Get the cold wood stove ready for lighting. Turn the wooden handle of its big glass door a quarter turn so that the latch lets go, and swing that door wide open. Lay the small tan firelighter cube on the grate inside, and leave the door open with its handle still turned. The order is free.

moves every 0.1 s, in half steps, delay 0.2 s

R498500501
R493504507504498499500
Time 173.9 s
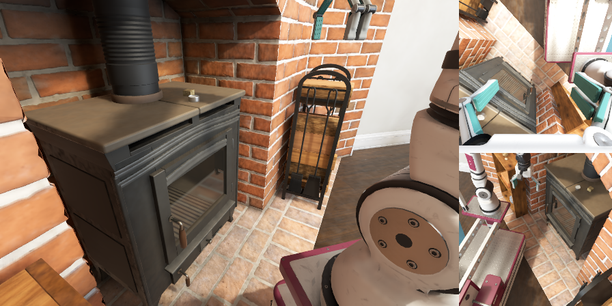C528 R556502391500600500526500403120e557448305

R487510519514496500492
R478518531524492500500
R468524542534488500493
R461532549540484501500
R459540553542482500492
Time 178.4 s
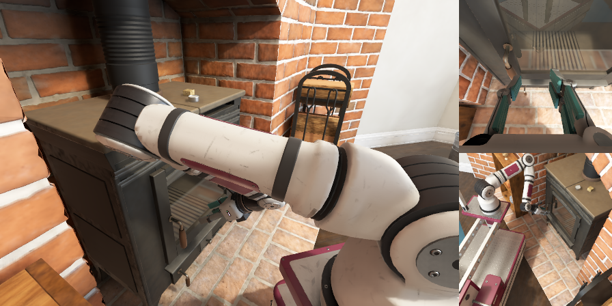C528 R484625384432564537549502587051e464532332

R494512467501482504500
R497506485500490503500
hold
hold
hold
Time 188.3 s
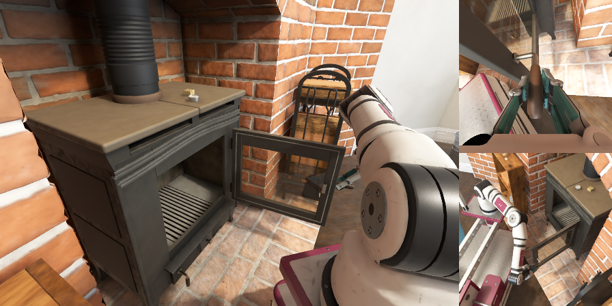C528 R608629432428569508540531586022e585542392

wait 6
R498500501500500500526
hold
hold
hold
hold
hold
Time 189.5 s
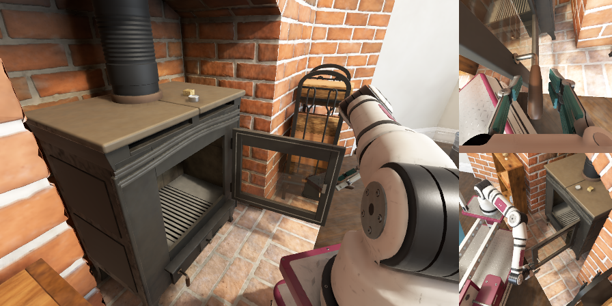C528 R608629432428569508540531586048e585542392

R514486500502498499500
R529466499
R548448498
R558436498
R543422509504504499500e537456483
R514416527508506501503e517436483
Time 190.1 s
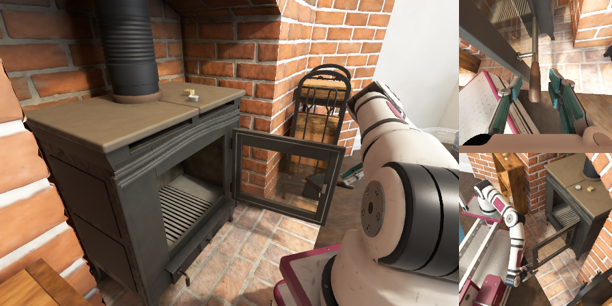C528 R616621431429570508539530587048e589539390

R483416542511506502500
R459424549513506501504
R441428552513508501500
R437432550513508501504
R430432547513506501500
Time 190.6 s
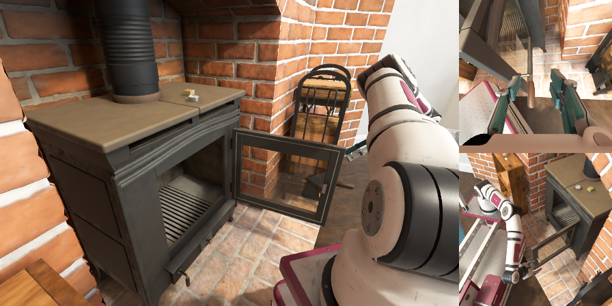C528 R614599441429568518544522587053e590524387

R425434543511506502503
R423440533508506501500
R415440526510504500503
R416444516507504500500
R411444506506502501500
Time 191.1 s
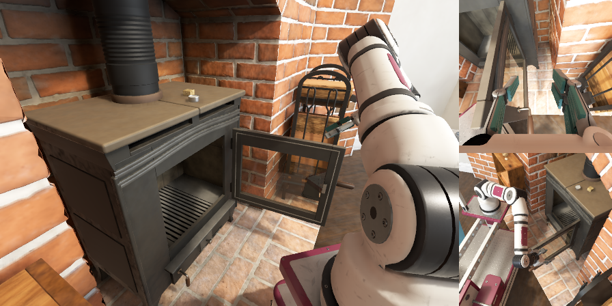C528 R594580452430565530549513586063e574507387

R410448498504500499503
R408450492
R408450487500500497500
R406450486500498497500
R406450486500498497500
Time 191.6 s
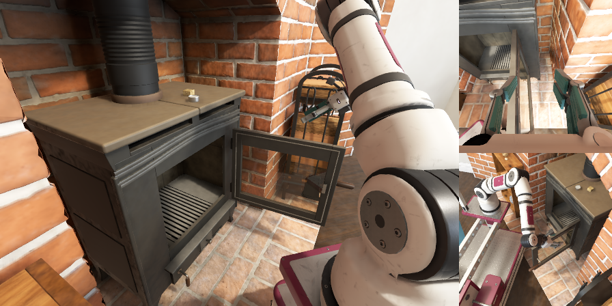C528 R570566452431563534550509586066e555490379

R408450487500498497500
R410450490500498497500
R409450493500498497500e450462447
R408448494500500497500
R410450498500500497500
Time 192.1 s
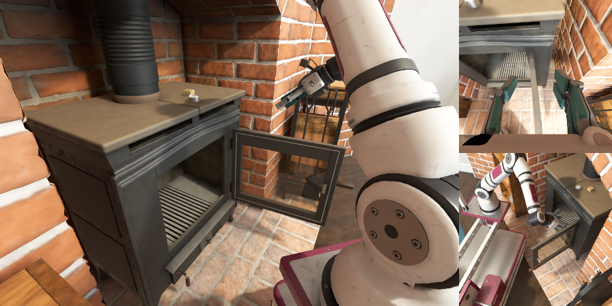C528 R544551448432565534550507587066e539476366

R411448499502500496500
R408446502
R410446505503500498500
R411446506505500497500
R416448506
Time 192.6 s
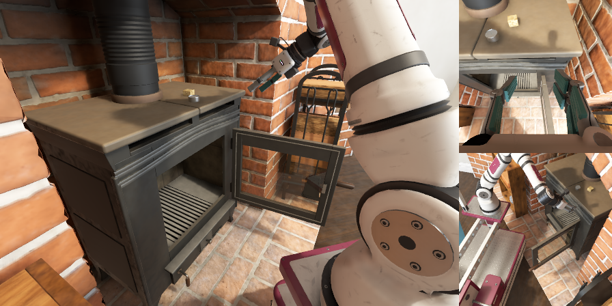C528 R519536447434567535550504587066e528468351

R424454507503500498500
R444468508
R462478505503500500500
R481490504
hold
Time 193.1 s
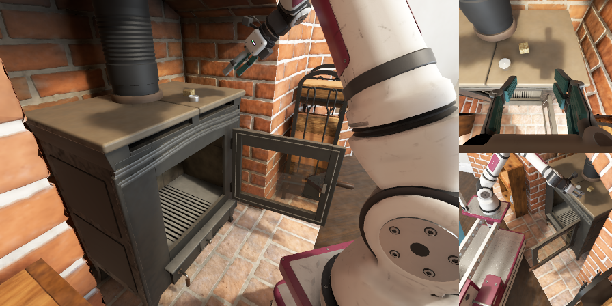C528 R501525449436567537550501587066e522465343

R497502502
hold
R494502502
R480504507500498500500
R461508511499494498497
R438514517499488498500
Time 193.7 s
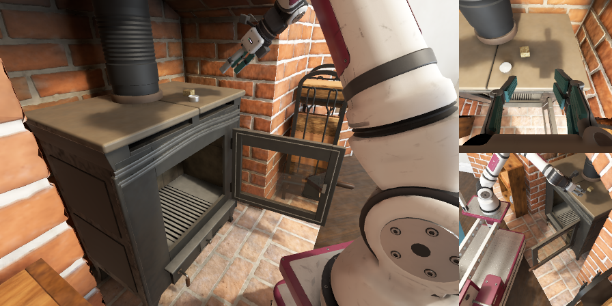C528 R498523449435567537550500587066e522465343

R423516523500486500497
R413518525500484500500
R413520525501484502496
R413530525501486502500
R421538524500490500500
